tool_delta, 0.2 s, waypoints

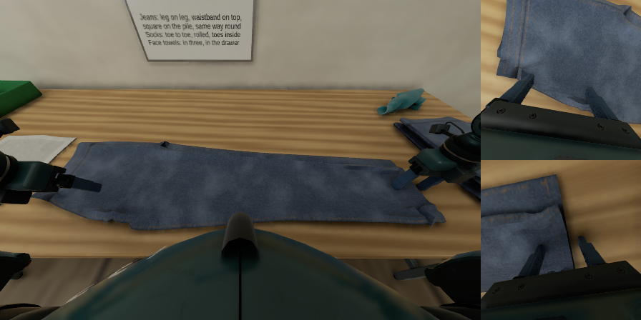R 472 377 246, -4 100 1, 100 4 0, 65. L -395 321 204, 1 93 37, 100 0 -1, 100. Base. Head 0 48. Camera 1212, 0 74 67, 100 0 0

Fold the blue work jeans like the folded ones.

R500500503500499500501 L500500500 B500500500 E500500
